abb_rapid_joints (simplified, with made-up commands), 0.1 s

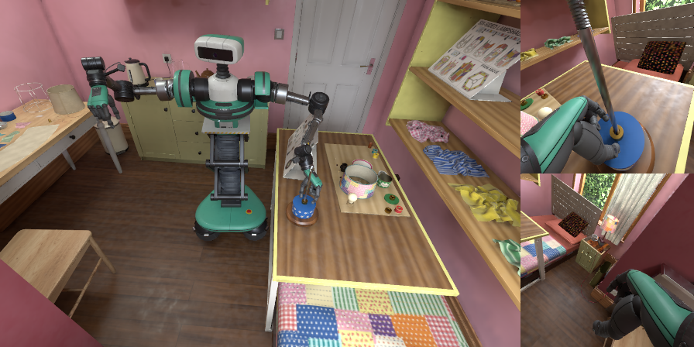R joints 15 85 30 106 97 -90 15, 417 -411 1205, -1 17 -99, 100 10 1, 39, tips 15 10 125, 15 83 126, 6 44 74, -10 40 66, -21 39 59. L joints 72 78 -86 105 38 -52 108, 547 406 887, 31 -25 -92, -62 -78 1, 29, tips 15 -16 124, 15 -77 125, 6 -43 73, -10 -40 65, -21 -39 59. Torso joints 272. Base. Camera 1343 130 1705, -77 5 -64, 4 100 3
T_ROB_R: MoveAbsJ [14.7,85.0,30.0,105.6,97.0,-90.4,14.7], v10, fine, tool0;
T_ROB_R: g_MoveTo 38.7;
T_ROB_R: Set_thumb [15.3,9.9,124.6];
T_ROB_R: Set_index [14.8,83.5,125.6];
T_ROB_R: Set_middle [6.4,43.8,74.2];
T_ROB_R: Set_ring [-9.8,39.8,66.0];
T_ROB_R: Set_little [-21.2,39.2,59.4];
T_ROB_L: MoveAbsJ [72.4,78.3,-85.9,104.6,38.4,-51.6,107.9], v10, fine, tool0;
T_ROB_L: g_MoveTo 29.1;
T_ROB_L: Set_thumb [14.8,-16.1,124.5];
T_ROB_L: Set_index [14.7,-76.9,125.5];
T_ROB_L: Set_middle [6.3,-43.4,73.5];
T_ROB_L: Set_ring [-9.5,-40.3,65.4];
T_ROB_L: Set_little [-21.3,-39.3,58.9];
Set_torso [271.6];
Set_base [0.0,0.0,0.0];

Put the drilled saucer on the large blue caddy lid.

T_ROB_R: MoveAbsJ [14.7,84.9,30.1,105.6,96.9,-90.5,14.8], v10, fine, tool0;
T_ROB_R: g_MoveTo 38.8;
T_ROB_R: Set_thumb [15.3,9.7,124.6];
T_ROB_R: Set_index [14.8,84.0,125.6];
T_ROB_R: Set_middle [6.4,43.8,74.3];
T_ROB_R: Set_ring [-9.8,39.8,66.2];
T_ROB_R: Set_little [-20.7,39.1,59.0];
T_ROB_L: MoveAbsJ [72.5,84.4,-84.9,108.8,40.0,-52.3,107.7], v300, fine, tool0;
T_ROB_L: g_MoveTo 28.9;
T_ROB_L: Set_thumb [15.2,-16.4,124.4];
T_ROB_L: Set_index [14.6,-77.2,125.5];
T_ROB_L: Set_middle [6.3,-43.4,74.2];
T_ROB_L: Set_ring [-9.5,-40.3,66.2];
T_ROB_L: Set_little [-21.4,-39.3,59.5];
Set_base [-0.1,0.1,0.0];
